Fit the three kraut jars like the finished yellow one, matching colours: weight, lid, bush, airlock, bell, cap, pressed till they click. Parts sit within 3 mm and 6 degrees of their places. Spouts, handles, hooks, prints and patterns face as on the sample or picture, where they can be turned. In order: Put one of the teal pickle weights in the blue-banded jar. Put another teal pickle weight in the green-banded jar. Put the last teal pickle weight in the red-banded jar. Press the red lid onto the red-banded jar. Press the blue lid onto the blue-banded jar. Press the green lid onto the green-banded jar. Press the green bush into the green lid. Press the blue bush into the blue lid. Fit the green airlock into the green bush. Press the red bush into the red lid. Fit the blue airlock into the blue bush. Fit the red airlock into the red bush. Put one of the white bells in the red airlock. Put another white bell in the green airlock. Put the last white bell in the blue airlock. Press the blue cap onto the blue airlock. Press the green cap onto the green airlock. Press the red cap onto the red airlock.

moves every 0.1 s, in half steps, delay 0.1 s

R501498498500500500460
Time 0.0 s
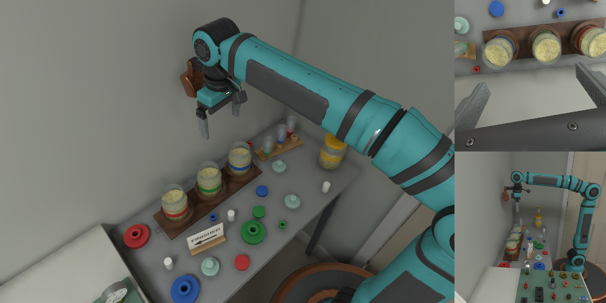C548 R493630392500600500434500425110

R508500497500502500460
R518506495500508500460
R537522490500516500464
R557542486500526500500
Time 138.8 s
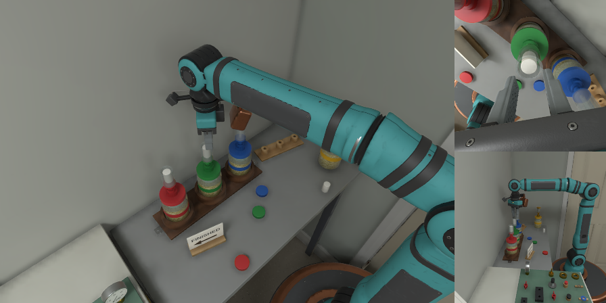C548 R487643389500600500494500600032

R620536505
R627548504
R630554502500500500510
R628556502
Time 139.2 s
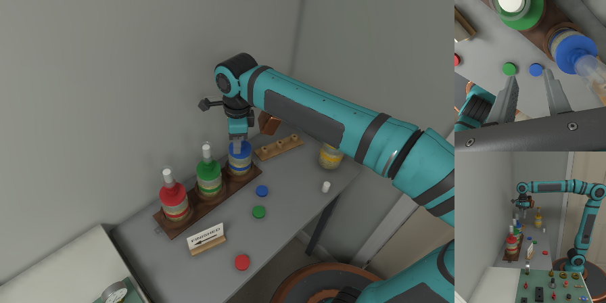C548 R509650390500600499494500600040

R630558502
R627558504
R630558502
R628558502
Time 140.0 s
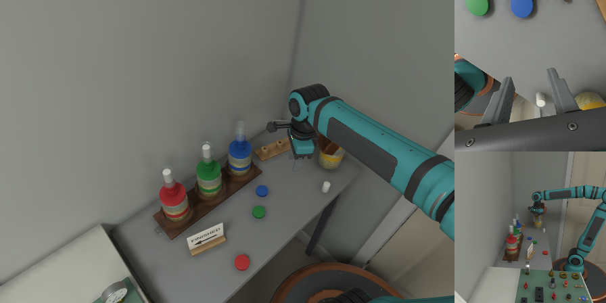C548 R553672391499600499494501600042

R626564503
R619568502
R608570504
R580562502
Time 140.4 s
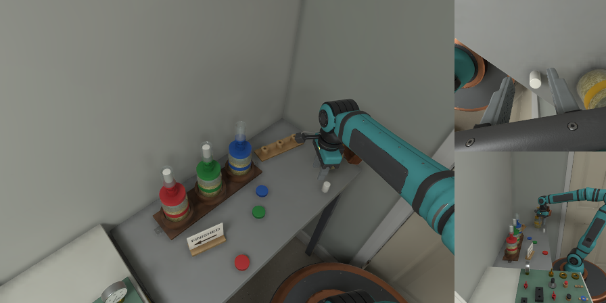C548 R574684392499600499494501600042

R549550502
R524530500
hold
hold
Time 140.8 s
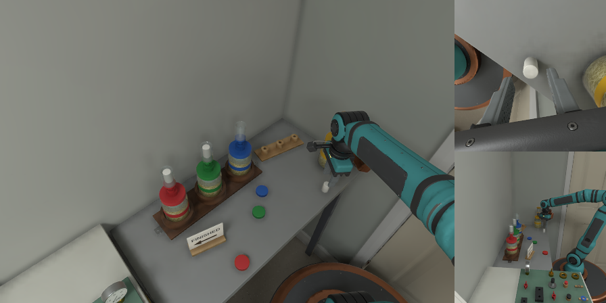C548 R581691392500600499494501600042

hold
R500512500
R500526500
R500536500
R501534498
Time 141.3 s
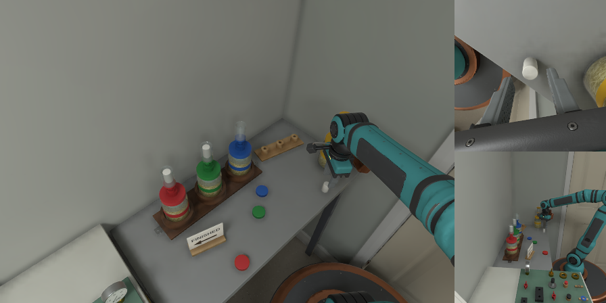C548 R581693392500600500494500600042

R501520498
hold
hold
R503498499502500501497
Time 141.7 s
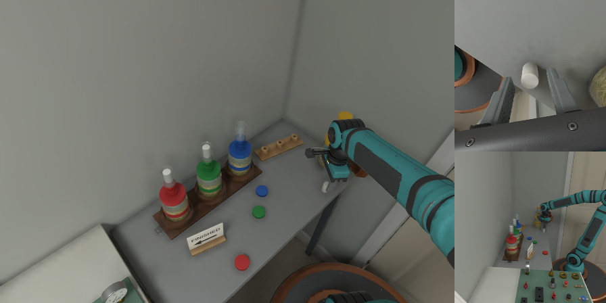C548 R580697392500600500494500600042

hold
R501498498500500500497
hold
R501498498500500500497
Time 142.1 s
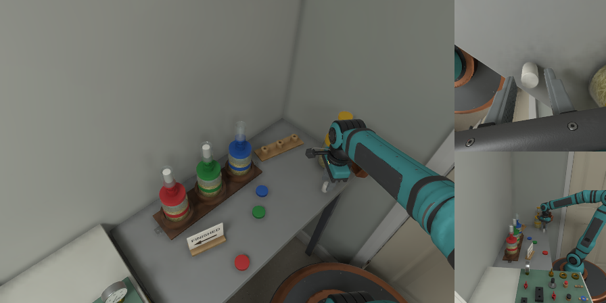C548 R581697392500600500494500600036

hold
R501498498500500500497
hold
R500498500500500500497
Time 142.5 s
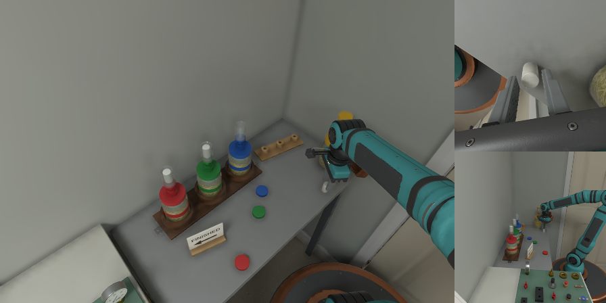C548 R581697392500600500494500600030

hold
R503498499500500500497
hold
R501500498500500500497
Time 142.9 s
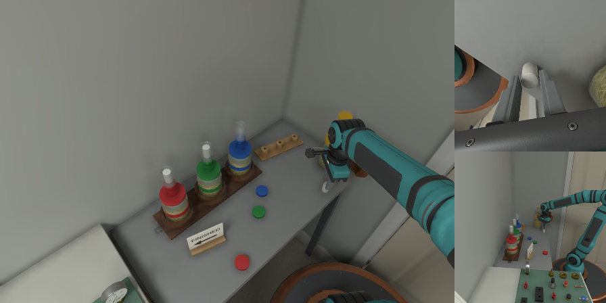C548 R581697392500600500494500600024

hold
R501498498500500500497
R501498498
hold
hold
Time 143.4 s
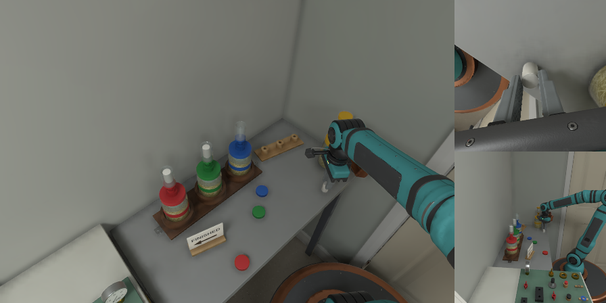C548 R580697392500600500494500600021

hold
R500484500
R494466499
R473438506
R451420511
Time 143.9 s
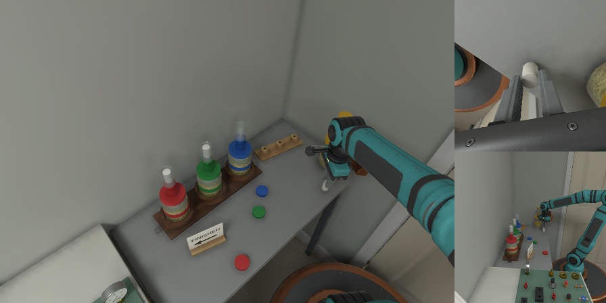C548 R579693392500600500494500600021

R431406518
R417404520
R410406522
R406408524
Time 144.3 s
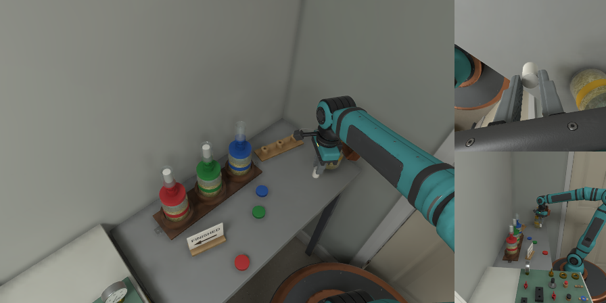C548 R565676396501600500494500600021

R404412524
R404412524
R403412523
R404412524
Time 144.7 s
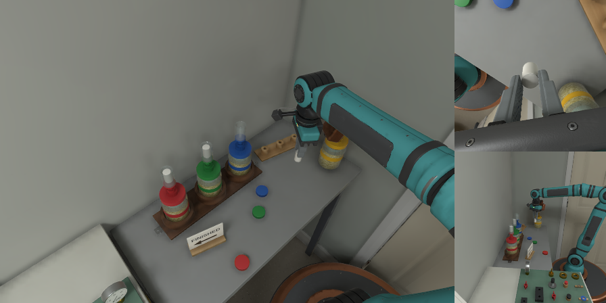C548 R549661400501600500494500600021

R402412525
R404412525
R402412525
R402414525
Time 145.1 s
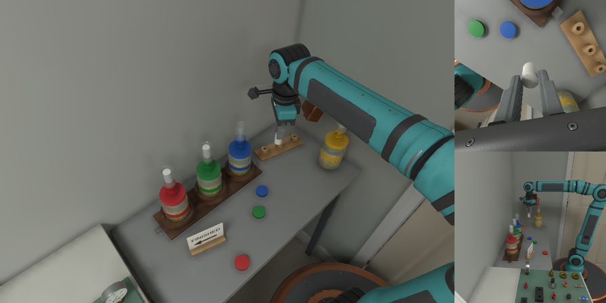C548 R531645405501600500494500600021

R400418524
R400424524
R410442522
R424464519
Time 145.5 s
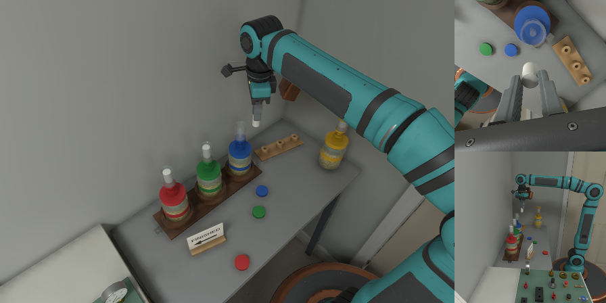C548 R514632409501600500494500600021

R449492512
R469510506
R487514501
hold
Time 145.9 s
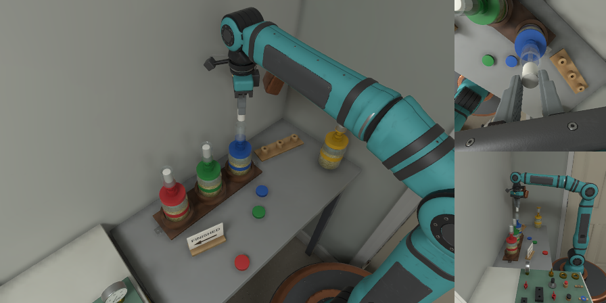C548 R507632411500600500494501600021

R501500498
hold
hold
R503508499
R503518499
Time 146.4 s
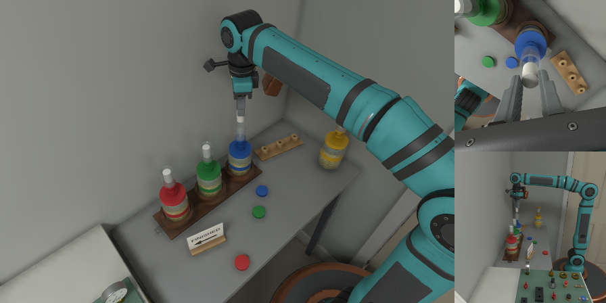C548 R507633411500600500494500600021

R503530499
R501536498
R502540496
R501538498
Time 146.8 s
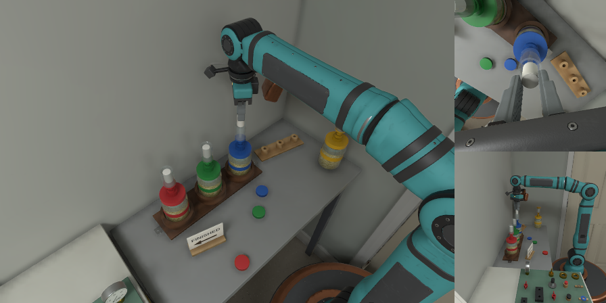C548 R507639411500600499494501600021

R501534498
R501526498
R501516498
hold
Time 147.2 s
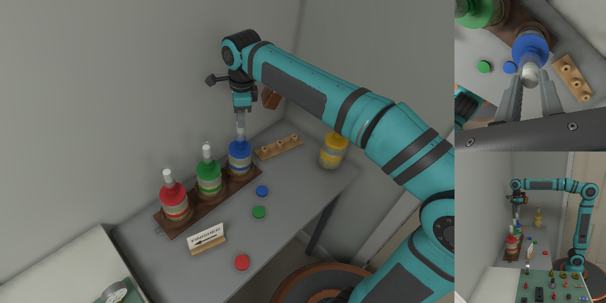C548 R507645411500600499494501600021

hold
hold
R501498498502500501511
hold
hold
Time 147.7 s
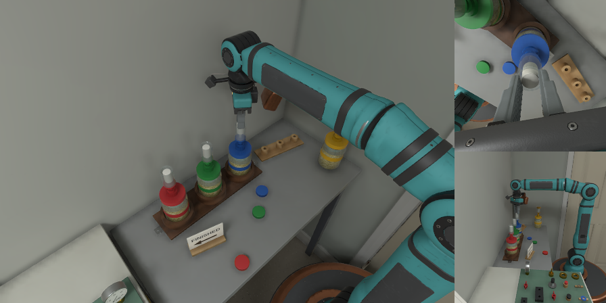C548 R507645411500600500494500600032

hold
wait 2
R503484497
R507474499
R522480499
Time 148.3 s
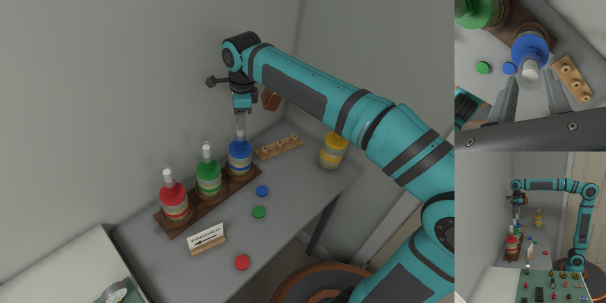C548 R507644411500600500494500600032

R538500497
R558538493
R567566486
R566592470
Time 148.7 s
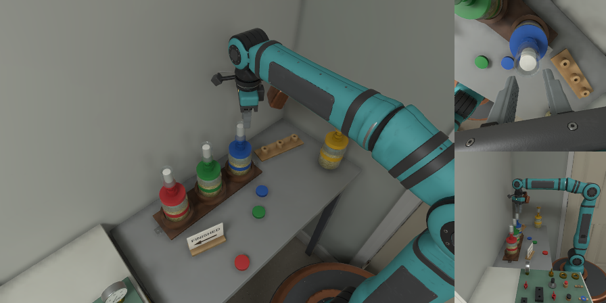C548 R514646410500600500494500600032

R555604454500500500531
R540608439
R529610430
R518612429
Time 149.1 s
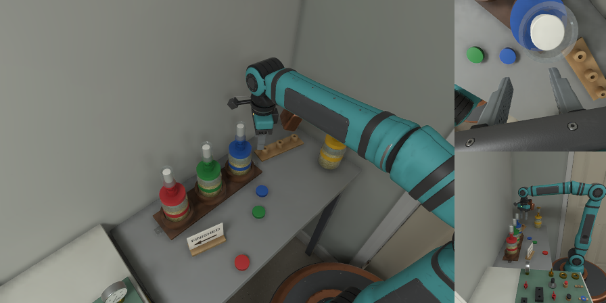C548 R523664403499600500494500600064

R514616434
R510618448
R509614460
R506592476
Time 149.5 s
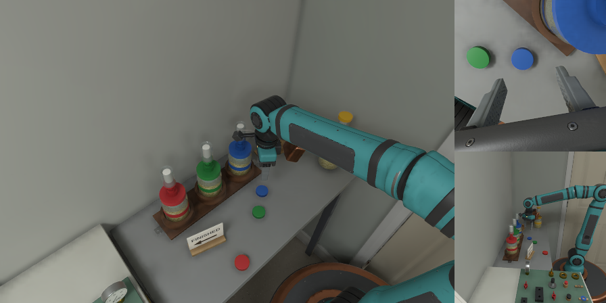C548 R525685392500600500494500600063

R503564488
R502532496
hold
hold
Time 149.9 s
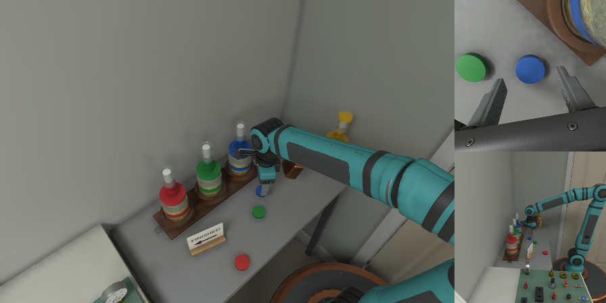C548 R526697390500600500494500600063

hold
R501514498
R501530498
R501542498
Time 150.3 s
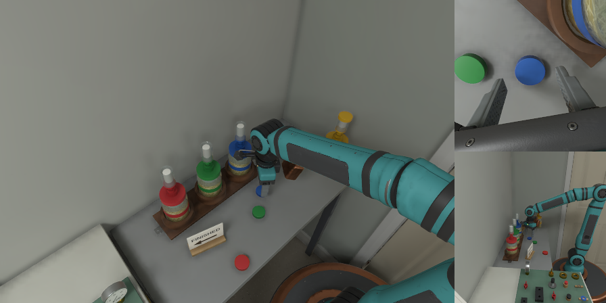C548 R526699390500600500494500600063

R501538498
R501524498
hold
hold
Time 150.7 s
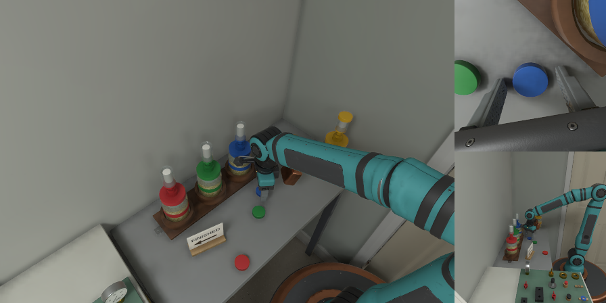C548 R526704390500600500494500600063

hold
R503498499500500500460
R503498499500500500460
R501498498500500500460
R501498498500500500490
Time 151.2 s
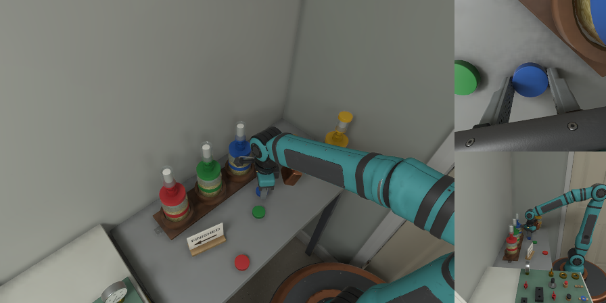C548 R526704390500600500494500600042

R501498498500500500490
R500498500500500500490
hold
hold
hold
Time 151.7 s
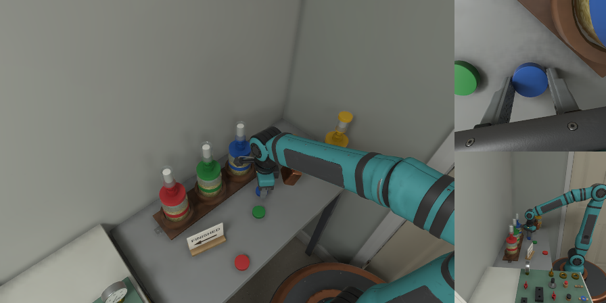C548 R526704390500600500494500600042

hold
R503482499
R501462498
R501426498
R500400496
R498376495
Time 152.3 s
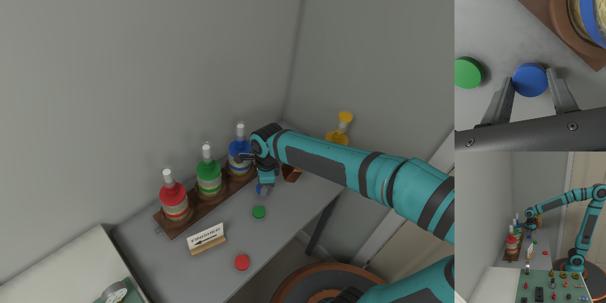C548 R526697390500600500494500600042

R496368494
R493364495
R493364495
R488364501
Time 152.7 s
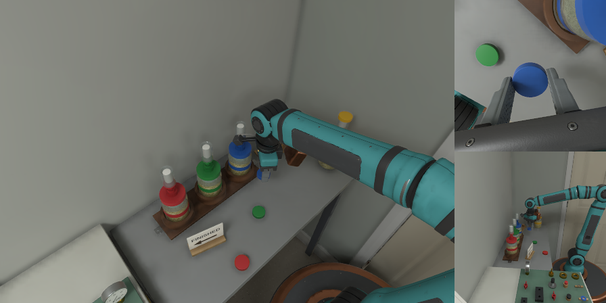C548 R525674389500600500494500600042

R483366510
R471374527
R461382544
R448402564
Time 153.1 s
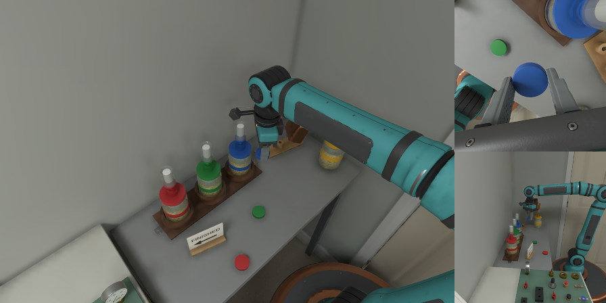C548 R522653391500600500494500600042

R439422580
R437450584
R445472576
R461498555
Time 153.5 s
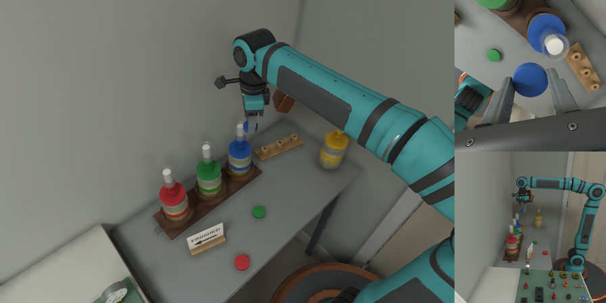C548 R511638405500600500494500600042

R477514532
R491516511
hold
hold
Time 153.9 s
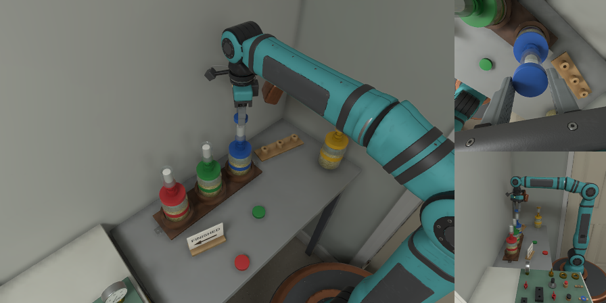C548 R507640411500600500494500600042

hold
R501510498
R503522499
R503530499
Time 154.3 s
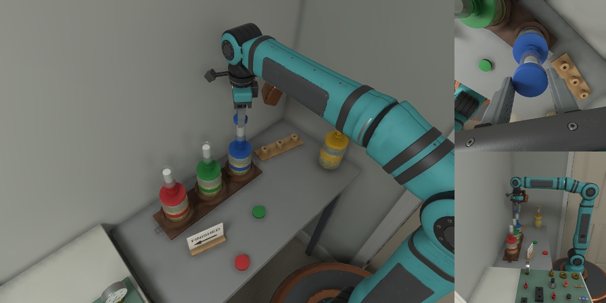C548 R507641411500600500494500600042

R503530499
R501528498
R501526498
R501524498
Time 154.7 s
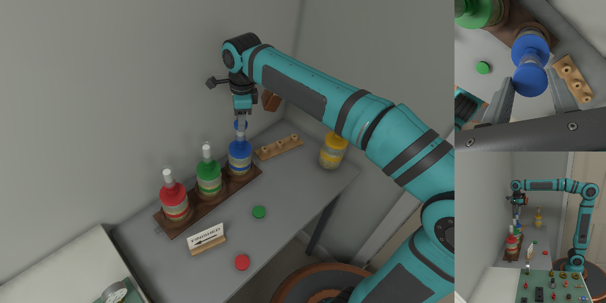C548 R507646411500600500494500600042

R501526498
R500528500
hold
hold
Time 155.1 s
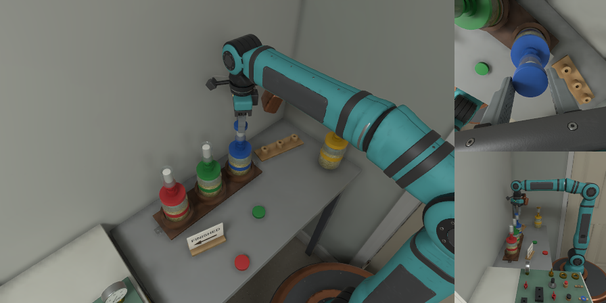C548 R507647411499600501494499600042

hold
hold
R501508498
R501496498
R501494498
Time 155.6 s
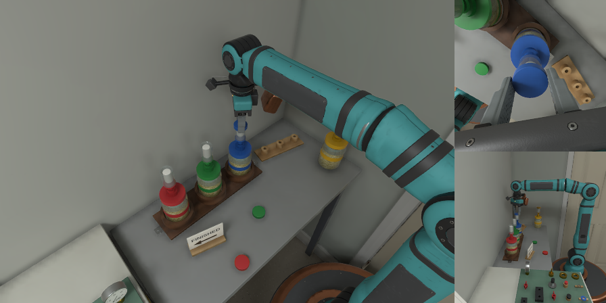C548 R507647411500600500494500600042

hold
R503494497
hold
hold
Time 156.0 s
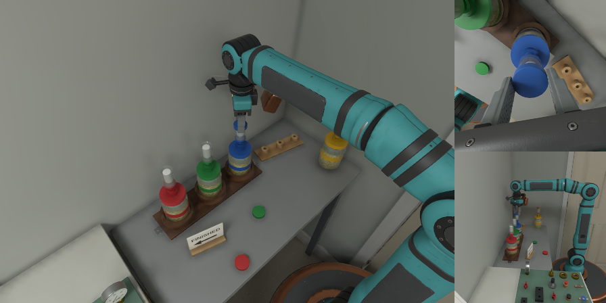C548 R507647411500600500494500600042

R501496498500500500516
hold
R501498498
hold
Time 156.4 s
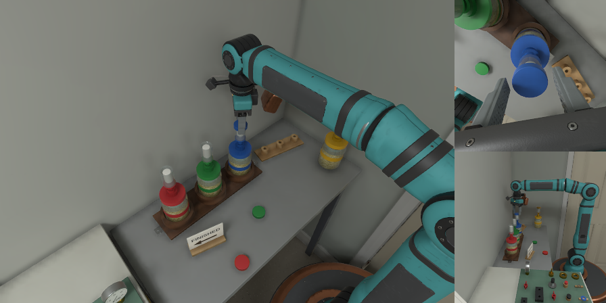C548 R507646411499600500494500600058

hold
hold
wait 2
R501484498
R502470495
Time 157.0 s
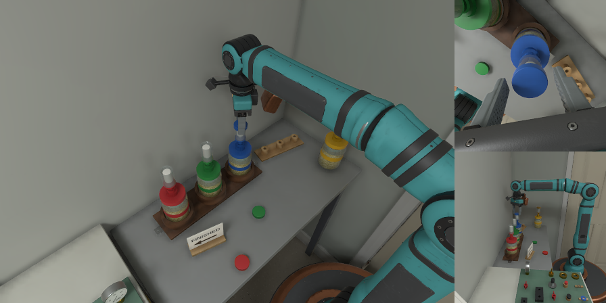C548 R507646411500600500494500600058

R508460482
R514462463
R523476432
R533492405
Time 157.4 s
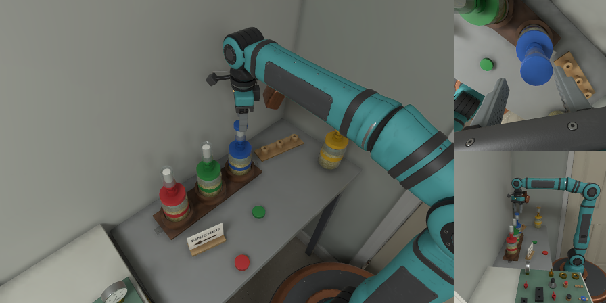C548 R509641406500600500494500600058

R539508386
R543522381
R541540387
R538558394500500500505
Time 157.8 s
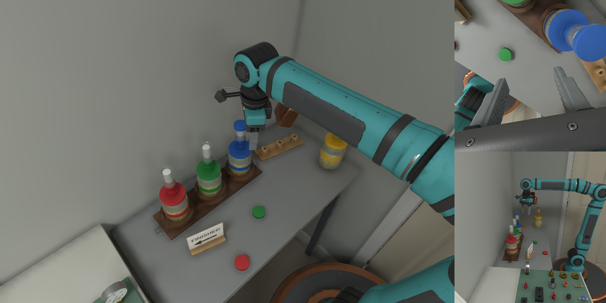C548 R516644386499600500494500600058

R531580409
R526598426
R519614447498500499500
R513620464
